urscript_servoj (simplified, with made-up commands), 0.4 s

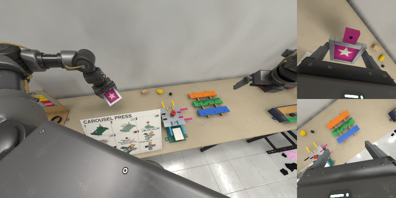R joints 126 41 -116 113 -71 -2 -28, 580 -305 404, 45 -4 -89, 10 -99 9, 110. L joints 98 66 -109 122 -74 -21 24, 461 442 214, 28 12 -95, 83 -52 18, 99. Torso joints 888. Base. Head 20 52. Camera 122 26 727, 58 21 -79, 34 -94 0
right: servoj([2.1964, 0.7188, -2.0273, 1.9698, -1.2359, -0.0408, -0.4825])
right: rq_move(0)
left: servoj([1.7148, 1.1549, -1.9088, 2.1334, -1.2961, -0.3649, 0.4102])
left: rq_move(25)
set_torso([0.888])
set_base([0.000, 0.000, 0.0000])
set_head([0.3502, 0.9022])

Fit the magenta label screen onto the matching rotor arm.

right: servoj([2.1971, 0.7174, -2.0280, 1.9689, -1.2349, -0.0397, -0.4825])
left: servoj([1.7554, 0.8669, -1.9688, 2.1344, -1.2342, -0.3689, 0.8954])
left: rq_move(48)
set_base([0.000, 0.000, -0.0002])
set_head([0.3476, 0.9022])
